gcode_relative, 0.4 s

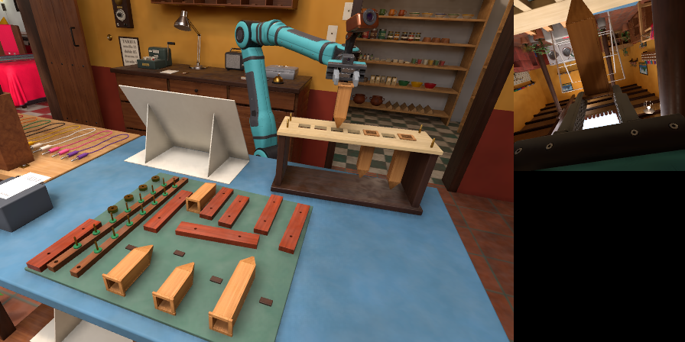R 544 173 1118, 97 -20 -16, 20 98 -1, 41. Base. Camera 1351 -55 1248, -88 -1 -47, -3 100 4

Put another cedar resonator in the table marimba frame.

G91 G1 X0.2 Y-0.5 Z-48.5 A0.2 B-0.4 C0.0 S35.3
